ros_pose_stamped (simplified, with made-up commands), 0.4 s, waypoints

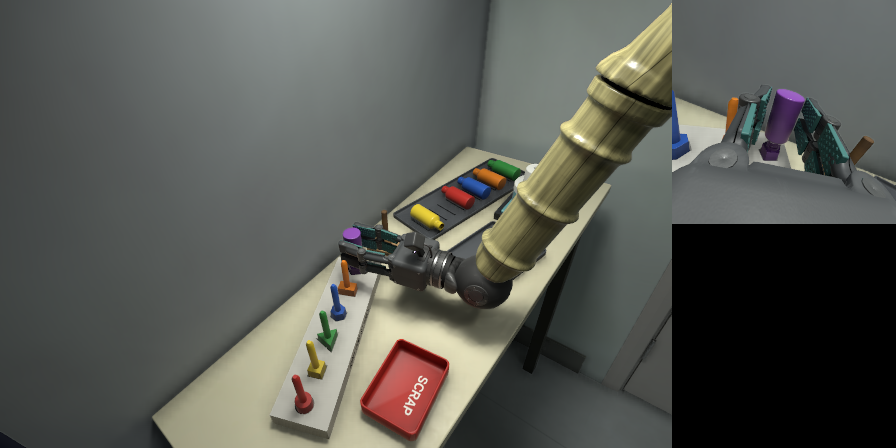R 920 -241 895, 99 15 -1, 15 -99 0, 42. Camera 551 170 1397, 55 -55 -63, -77 -63 -13
pose: {position: {x: 0.9196, y: -0.2406, z: 0.8949}, orientation: {x: -0.709, y: -0.053, z: -0.702, w: 0.052}}
gripper: {position: 0.0425}

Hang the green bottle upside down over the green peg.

pose: {position: {x: 0.9183, y: -0.2424, z: 1.0008}, orientation: {x: -0.702, y: -0.271, z: -0.659, w: 0.002}}
